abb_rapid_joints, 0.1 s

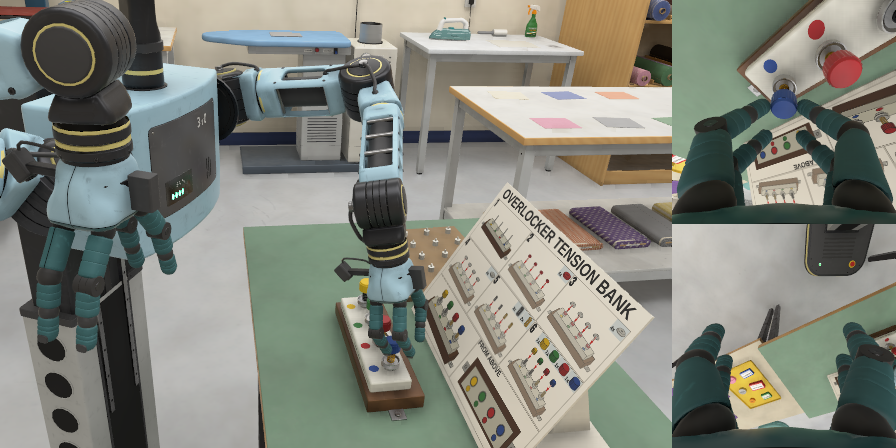R joints 47 129 -19 124 -49 101 106, 260 -398 348, 0 0 -100, 0 100 0, 112, tips 19 -66 131, 19 66 131, -19 66 131, -19 -66 131. L joints 102 7 -111 89 -92 66 162, 489 -44 103, 25 -5 -97, 19 98 0, 25, tips 18 20 131, 19 -21 131, -19 -20 132, -19 21 131. Torso joints 732. Base. Camera 578 -807 660, -23 87 -44, 96 28 5
T_ROB_R: MoveAbsJ [47.0,128.6,-18.8,123.7,-49.0,101.4,105.7], vmax, fine, tool0;
T_ROB_R: g_MoveTo 111.7;
T_ROB_R: Set_thumb [18.6,-65.8,131.2];
T_ROB_R: Set_index [18.6,65.7,131.2];
T_ROB_R: Set_middle [-18.6,65.7,131.2];
T_ROB_R: Set_ring [-18.6,-65.7,131.2];
T_ROB_L: MoveAbsJ [101.9,7.4,-110.6,89.0,-92.1,66.2,162.0], vmax, fine, tool0;
T_ROB_L: g_MoveTo 24.7;
T_ROB_L: Set_thumb [18.3,20.0,131.5];
T_ROB_L: Set_index [18.6,-21.0,131.2];
T_ROB_L: Set_middle [-18.6,-20.4,131.5];
T_ROB_L: Set_ring [-18.6,21.0,131.3];
Set_torso [731.7];
Set_base [0.0,0.0,0.0];

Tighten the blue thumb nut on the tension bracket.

T_ROB_R: MoveAbsJ [47.0,128.6,-18.7,123.8,-48.9,101.4,105.8], vmax, fine, tool0;
T_ROB_L: MoveAbsJ [102.2,6.0,-111.2,88.0,-92.2,67.8,170.6], vmax, fine, tool0;
T_ROB_L: g_MoveTo 7.0;
T_ROB_L: Set_thumb [18.3,14.0,131.5];
T_ROB_L: Set_index [18.6,-16.0,131.2];
T_ROB_L: Set_middle [-18.6,-14.3,131.5];
T_ROB_L: Set_ring [-18.6,16.0,131.2];
Set_base [-0.1,0.0,0.0];
